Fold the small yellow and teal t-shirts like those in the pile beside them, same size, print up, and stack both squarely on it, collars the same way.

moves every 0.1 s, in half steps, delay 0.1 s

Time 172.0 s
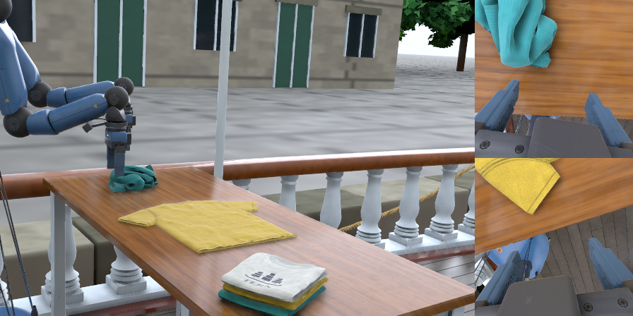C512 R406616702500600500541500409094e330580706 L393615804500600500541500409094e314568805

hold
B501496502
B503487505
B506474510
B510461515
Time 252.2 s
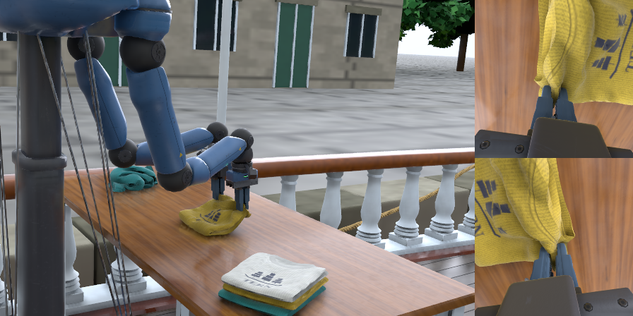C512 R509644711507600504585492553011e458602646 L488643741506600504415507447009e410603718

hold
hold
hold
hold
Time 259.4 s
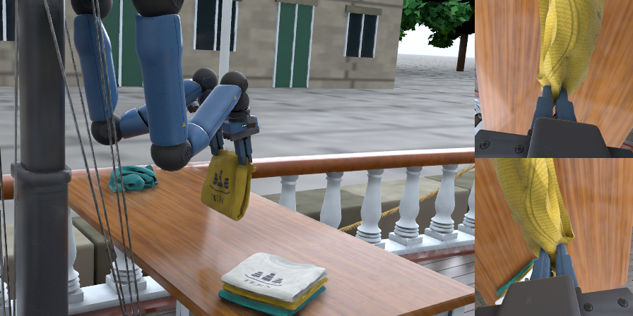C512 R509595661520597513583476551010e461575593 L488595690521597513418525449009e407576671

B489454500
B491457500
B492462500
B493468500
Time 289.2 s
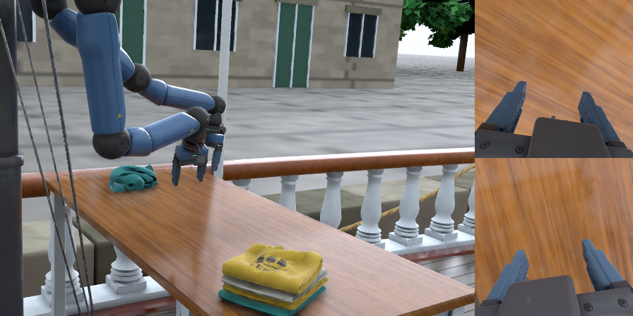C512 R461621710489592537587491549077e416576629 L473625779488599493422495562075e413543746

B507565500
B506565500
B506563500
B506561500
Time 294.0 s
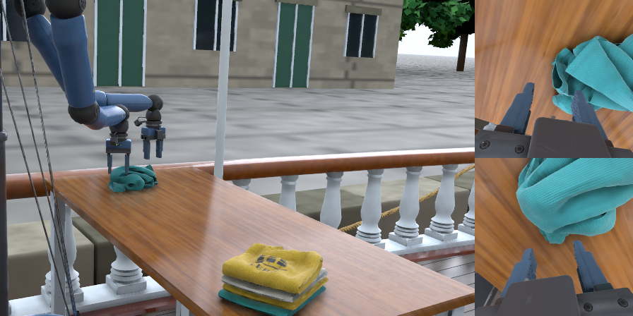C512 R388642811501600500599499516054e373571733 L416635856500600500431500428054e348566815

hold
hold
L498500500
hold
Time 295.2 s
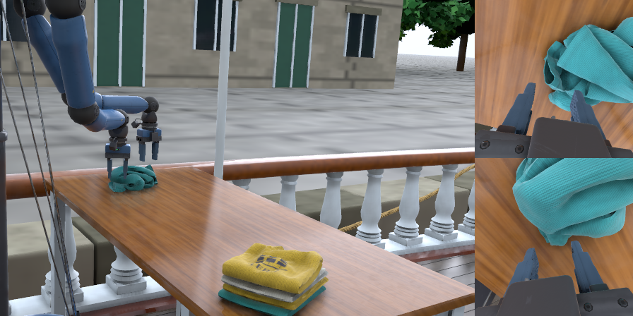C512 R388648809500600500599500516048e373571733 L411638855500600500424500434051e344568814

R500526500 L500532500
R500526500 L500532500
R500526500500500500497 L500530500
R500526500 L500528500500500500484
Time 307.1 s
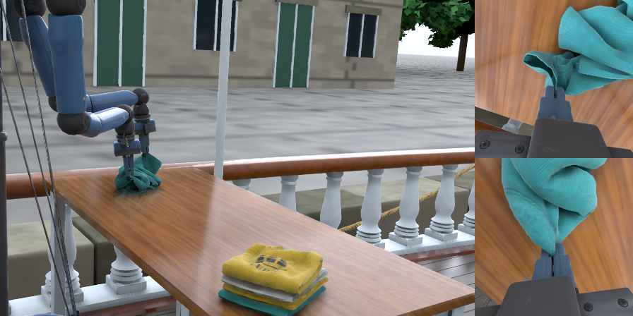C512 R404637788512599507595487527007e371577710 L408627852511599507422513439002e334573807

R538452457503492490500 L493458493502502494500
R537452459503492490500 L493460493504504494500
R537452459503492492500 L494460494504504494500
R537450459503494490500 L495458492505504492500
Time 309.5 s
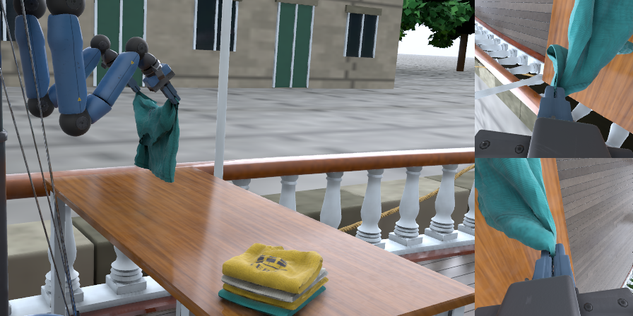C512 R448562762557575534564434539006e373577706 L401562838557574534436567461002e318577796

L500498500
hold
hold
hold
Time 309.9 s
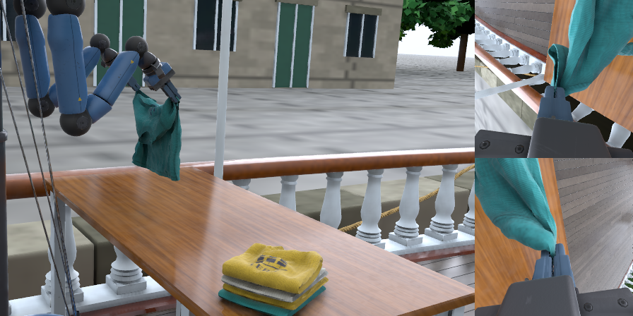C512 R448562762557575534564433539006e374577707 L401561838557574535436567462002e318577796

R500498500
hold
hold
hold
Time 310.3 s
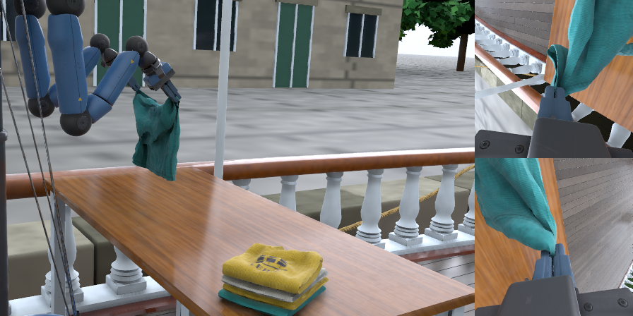C512 R448562762557575534564433539006e374577707 L401561838557574535436567462002e318577796

hold
hold
hold
hold
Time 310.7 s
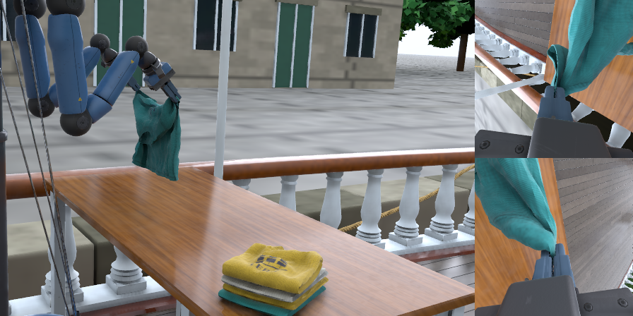C512 R448562762557575534564433539006e374577707 L401561838557574535436567462002e318577796

hold
hold
hold
hold
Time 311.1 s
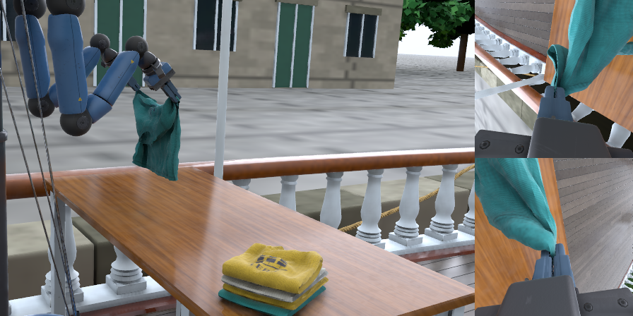C512 R448562762557575534564433539006e374577707 L401561838557574535436567462002e318577796

hold
hold
hold
hold
hold
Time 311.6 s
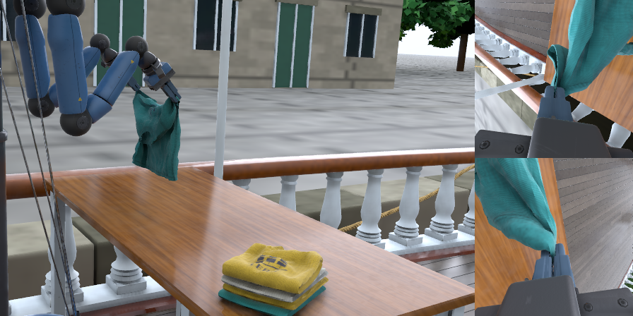C512 R448562762557575534564433539006e374577707 L401561838557574535436567462002e318577796

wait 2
R502500496 L498500502
R505500492 L495498508
R505498490 L495498510
R505498490 L493498509
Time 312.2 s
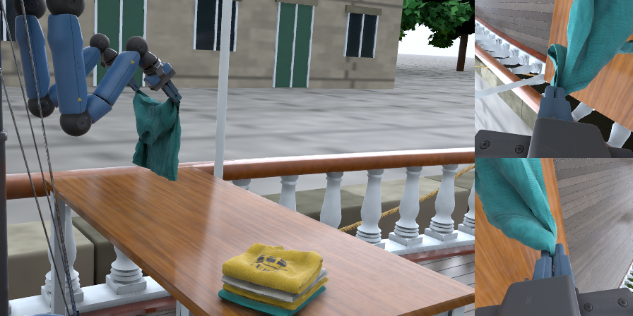C512 R449562761557575534564433539006e374577706 L401561839557574535436567462002e318577796

R505498490 L493500509
R505498490 L493500509
R505498490 L495500510
R505500488 L495498510
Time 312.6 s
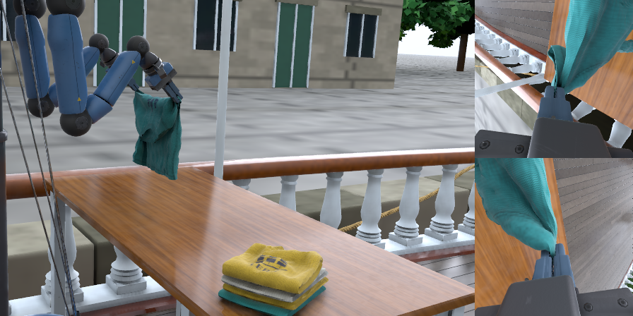C512 R450561759557575534564433539006e374577706 L399561841557574535436567462002e318577796

R505500488 L493498509
R505498490 L493498509
R505498490 L493500511
R507498491 L493500511
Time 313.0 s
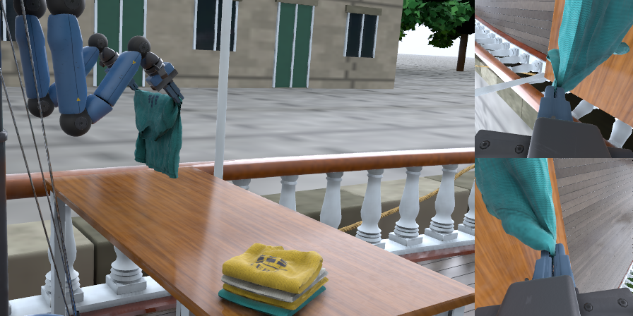C512 R451561757557575534564433539006e374577706 L398561843557574535436567462002e318577797

R507498489 L493500509
R505498488 L493498509
R505500490 L495498510
R505500488 L495498510
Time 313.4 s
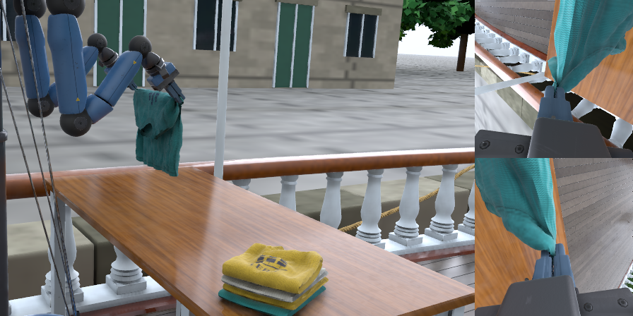C512 R452561755557575534564433539006e374577705 L397561846557574535436567462002e318577797

R507498489 L493500511
R507498489500500500500 L493500511
R505498488 L493500511
R498500502 L500498498
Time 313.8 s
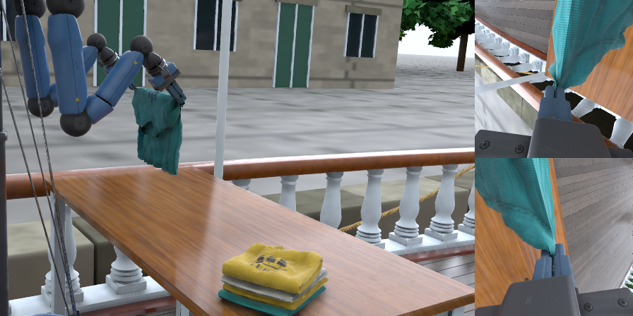C512 R454561752557575535564433539006e374577705 L396561848558574534436567462002e318577798

hold
hold
hold
hold
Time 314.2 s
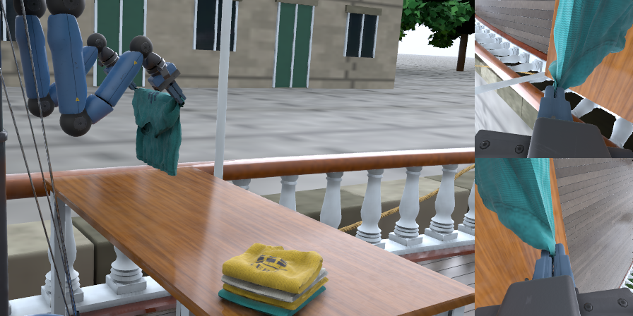C512 R453561753557575535564433539006e374577705 L396561847557574534436567462002e318577797

hold
hold
hold
hold
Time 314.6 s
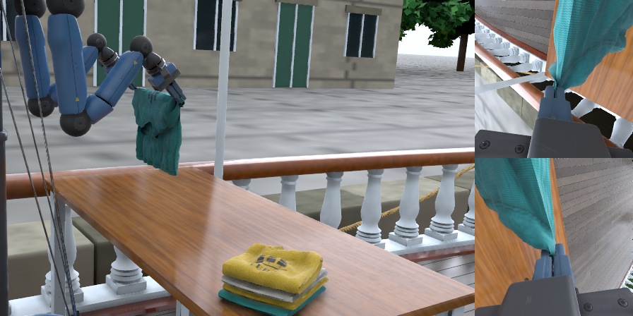C512 R453561753557575535564433539006e374577705 L396561847557574534436567462002e318577798

hold
hold
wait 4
B499499500
B494497500
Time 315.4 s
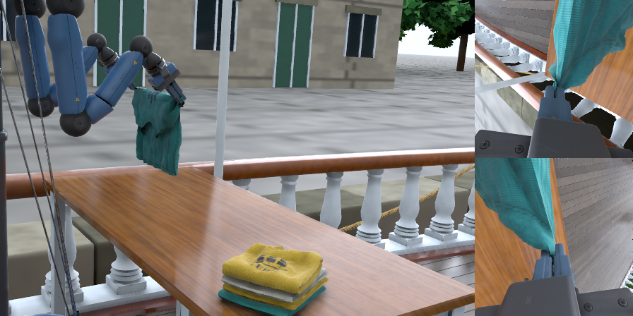C512 R453561753557575535564433539006e374577705 L396561847557574534436567462002e318577798

B486494500
B478491500
B472487499
L491494491502500498500 B465484499
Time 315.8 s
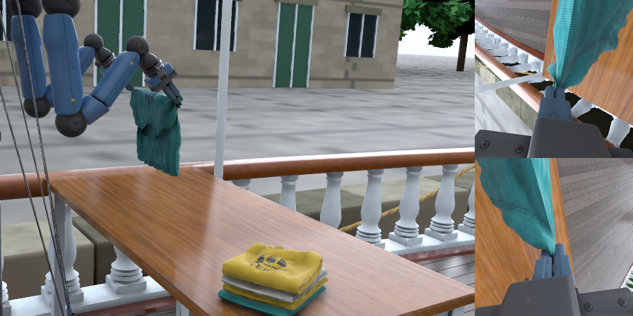C512 R450562748557575534564434539006e371577700 L393562842557575534436567461002e314577793

L494496494 B459482499
B455480500
B452478499
B448476499
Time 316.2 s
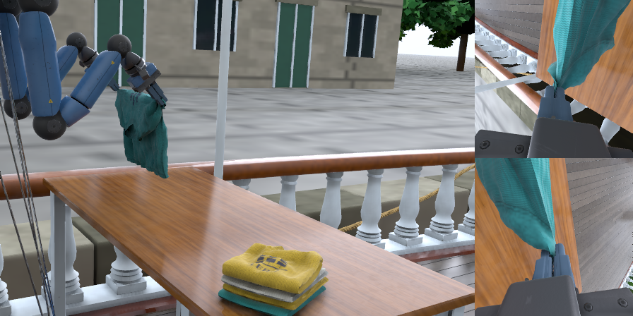C512 R438561730557575535564433539006e360577684 L381561823558574534437567462002e304577776

B446476499
B445475500
B445475499
B446475499
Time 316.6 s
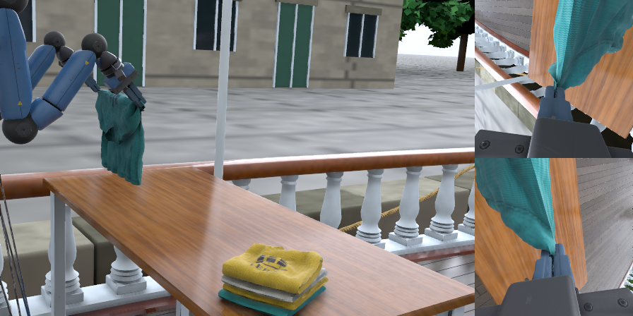C512 R423561707557575534564433538006e346577663 L367561801558574534436567462002e289577755

B448477499
B451478499
B455480499
B460482500
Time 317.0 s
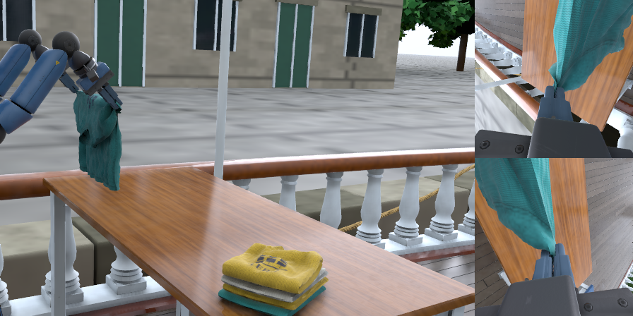C512 R409561686557574534564433538006e331577641 L353561780558574534436568463002e275577734

B465484500
B471487499
B478490499
B486493500
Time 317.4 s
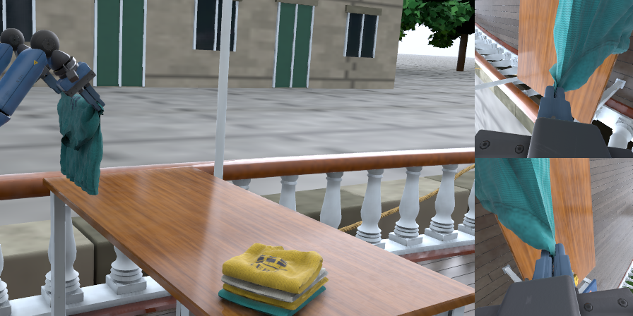C512 R400561672557574534564433538006e321577626 L344561766558574534436568463002e265577719

B493497500
hold
hold
hold
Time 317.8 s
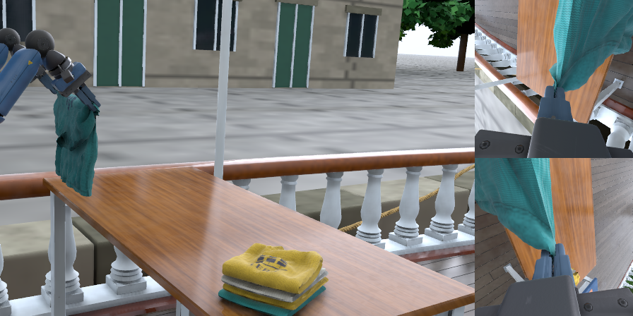C512 R398561670557575534564433538006e319577623 L342561764558574534436567463002e263577715

hold
hold
hold
hold
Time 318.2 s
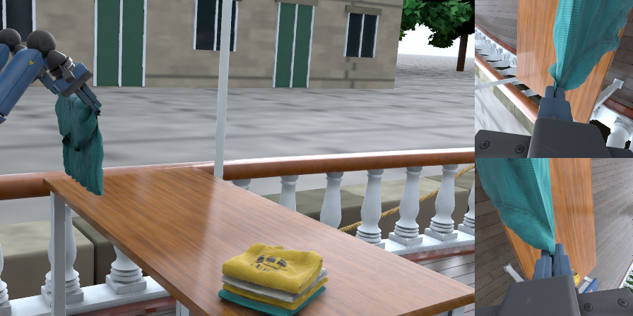C512 R398561670557575534564433538006e319577623 L343561764558574534436567463002e263577716

hold
hold
R500500502 L500500502
R500502500 L500502500
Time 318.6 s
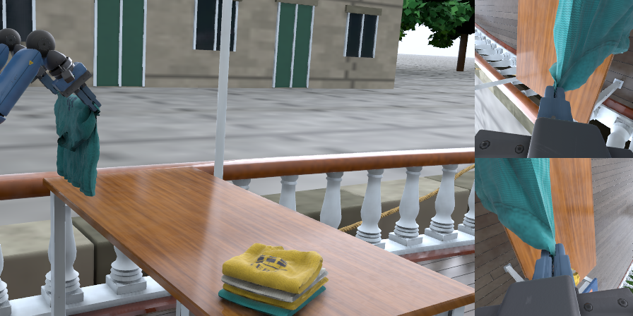C512 R398561670557575534564433538006e319577623 L343561764558574534436567463002e263577716

R500526498500500502500 L498526498500500502500
R500556498498500504500 L498556498498500504500
R498572498496500504500 L498570500498498504500
R498572498496500504500 L498574500498498506500
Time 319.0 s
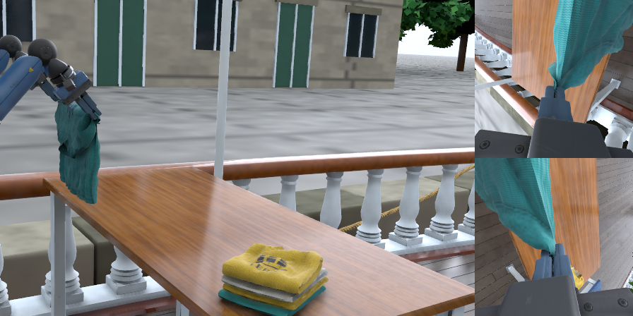C512 R399569670556576534565435539006e315577621 L343569764557575533435566462002e259577713

R498572500498500504500 L498574500
R500574500498502504500 L498574500498500506500
R500574500496502504500 L498574500498498506500
R500574500496500504500 L500572500498498506500
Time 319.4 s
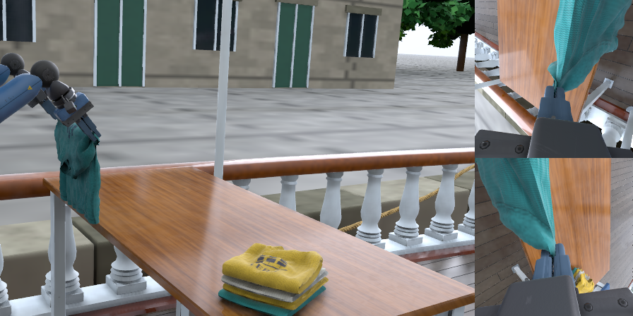C512 R398585671553578532567438540006e307577616 L343585764554578531433562460002e252577709

R500574498498500504500 L500574498498500506500
R498570498498500504500 L498570498498500506500
R498544500498500504500 L496546500
R498516500 L498516500
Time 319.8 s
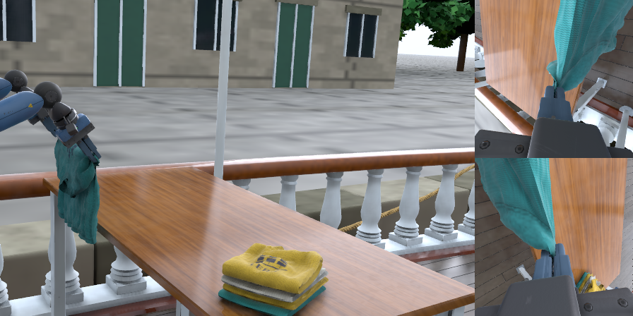C512 R398600671551581530569441542006e303577614 L343600764551581530431559458002e248577706

hold
hold
hold
R500502498 L500502502
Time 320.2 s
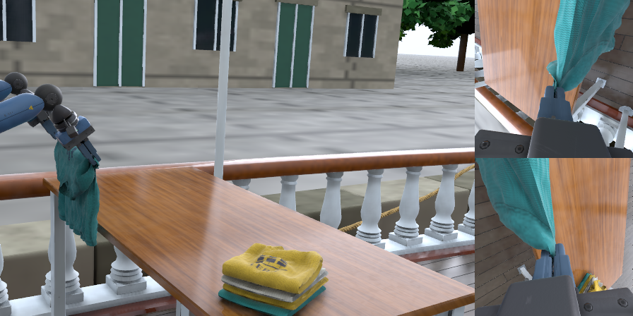C512 R398601671550581530570441542006e303577614 L343601764551581530431559458002e248577706

R500510498e500512500 L500512502e500512500
R500524500e500524500 L500522500e500524500
R500534500e500534500 L498534500e498534500
R500544500e498538498 L498542502e498538498
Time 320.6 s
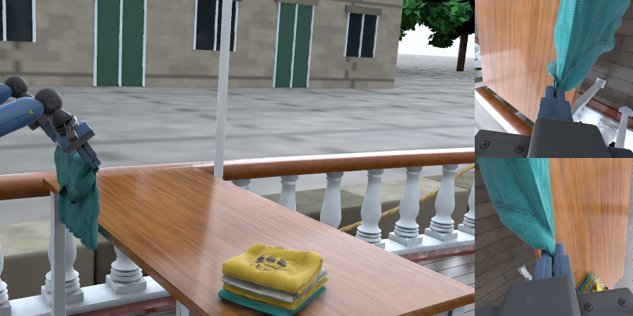C512 R398605671550581530569441542006e303579614 L343605764551581530431559458002e248579706

R500550498e496540498 L500550502e498540498
R500546498e498540498 L500544500e498540500
R500540498e498540500 L498538500e498540500
R498538498e500540500 L498538500e500540500
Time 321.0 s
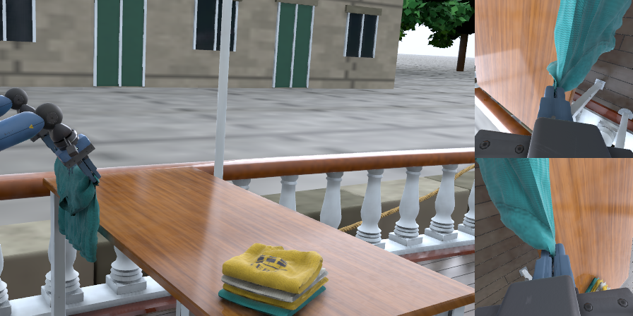C512 R398615671550581530569441542006e303588613 L343615764551581530431559458002e247588706

R498538500e500540500 L498540500e500540500
R500540500e500540500 L500540500e500540500
R500540498e500540500 L500542500e500540500
R500540498e498540500 L500542502e500540500
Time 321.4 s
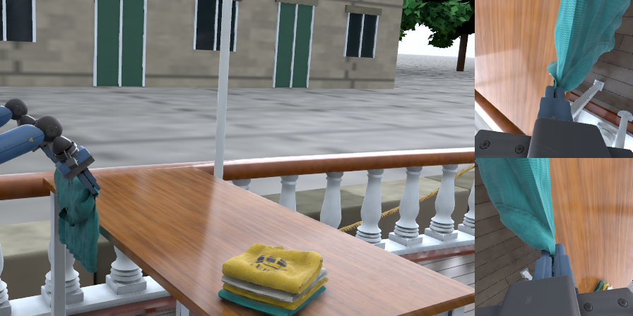C512 R398624671550581530570441542006e303597613 L343624764551581530431559458002e247597706

R500536500e500540500 L498536502e500540500
R500538500e500540500 L498536500e500540500
R500540498e500540500 L498540500e498540500
R500540498e498540500 L500540500e500540500
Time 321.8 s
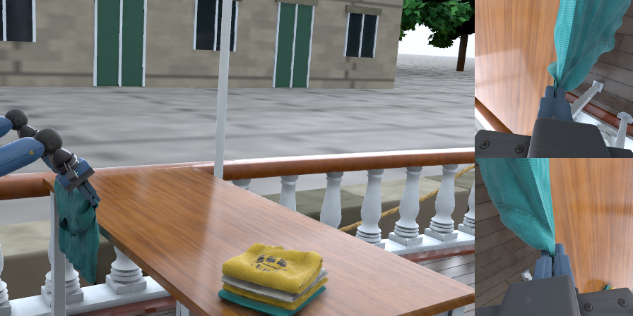C512 R398633671550581530569441542006e303605613 L343633764551581530431559458002e247606706

R500538500e500540500 L500538500e500540500
R500538500e500540500 L498538500e500540500
R500532498e500540500 L498532502e500540500
R498522498e502536500 L498522502e504536502
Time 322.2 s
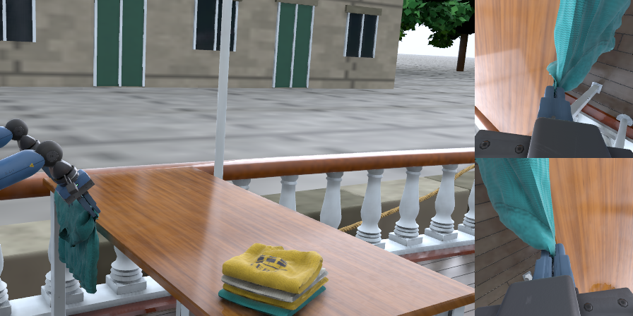C512 R398642671550581530570441542006e303614613 L343642764551581530431559458002e247614706

Re502520500 L500510500e502520502
hold
hold
hold
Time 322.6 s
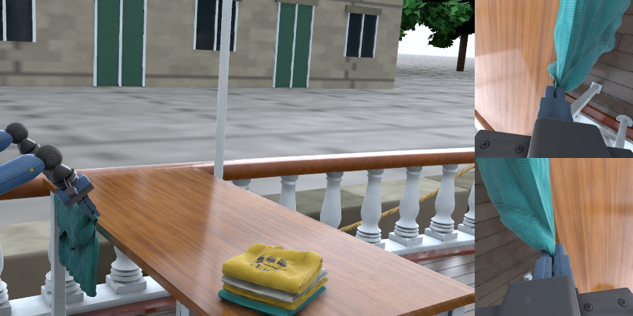C512 R398643671550581530570441542006e303619614 L343644764551581530431559458002e248619706

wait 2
B501500500
B504500500
B508500500
R502502500 B512500500
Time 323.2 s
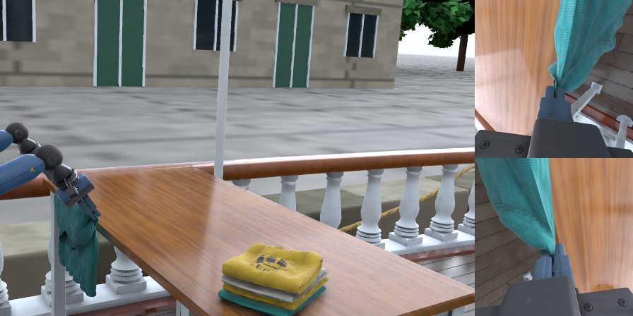C512 R399643671550581530569441542006e304619614 L343643764551581530431559458002e248619706

B516500500
B520500500
B524500500
L500500502 B527499500
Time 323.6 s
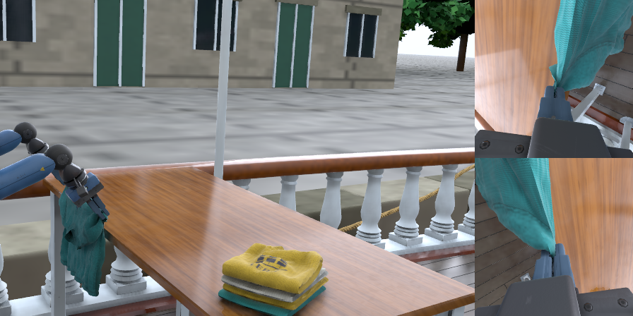C512 R405643675550581530569441542006e309619617 L350644768551581530431559458002e254619710

B530499500
B532500500
B535500500
B538500500
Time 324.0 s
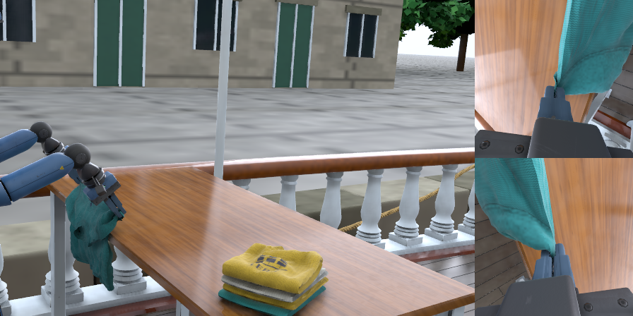C512 R417644682550581530570441542006e321619624 L362644775551581530431559458002e265619717

B540500500
B541500499
B542499499
B543499500
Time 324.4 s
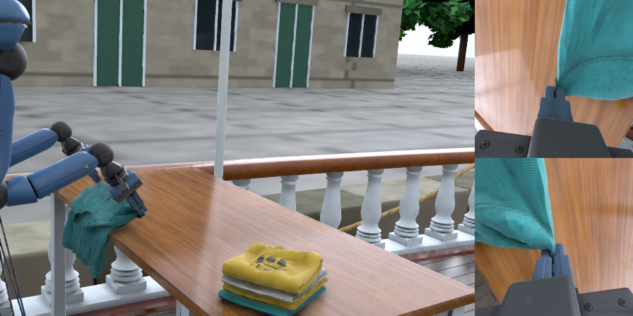C512 R433644691550581530570441542006e335619633 L377644784551581529430559458002e280619726

B543500500
B543500500
B543500500
B542500500
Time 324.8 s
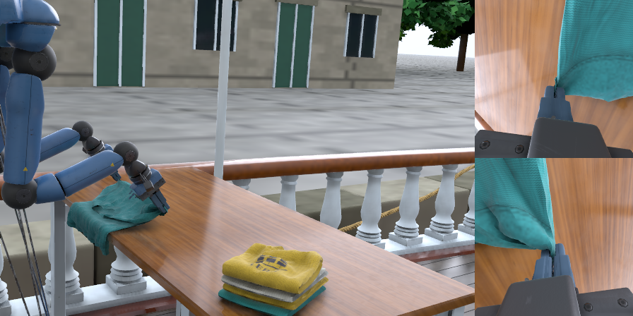C512 R449644701550581530570441542006e352619643 L394644794551581529430559458002e297619735

B540500500
B539500500
B537499500
B534499500
